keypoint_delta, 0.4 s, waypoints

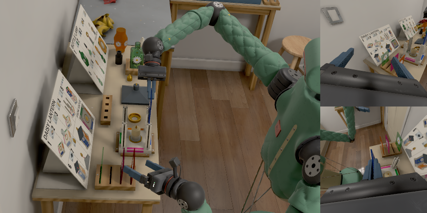R 59 1091 1411, 2 59 -81, -100 0 -3, 4. L 24 1077 1011, -78 11 62, 60 43 67, 110. Camera 2115, 6 63 78, 100 -9 0

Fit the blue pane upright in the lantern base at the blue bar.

R500561500496499500505499500 L500500500500500500500500500
